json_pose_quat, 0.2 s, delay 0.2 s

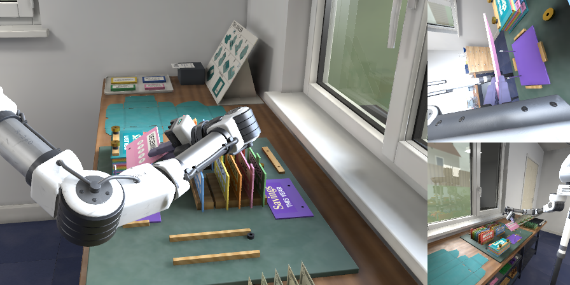R 596 109 173, -73 50 -46, 53 0 -85, 4. Base. Camera 540 -859 627, 17 90 -40, 98 -18 2
{"arm": {"position": [0.596, 0.109, 0.173], "rotation": [0.491, -0.686, -0.510, 0.170], "gripper": 0.004}, "base": [0.000, 0.000, 0.000]}

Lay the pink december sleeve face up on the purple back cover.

{"arm": {"position": [0.565, 0.111, 0.141], "rotation": [0.552, -0.659, -0.443, 0.255], "gripper": 0.000}}
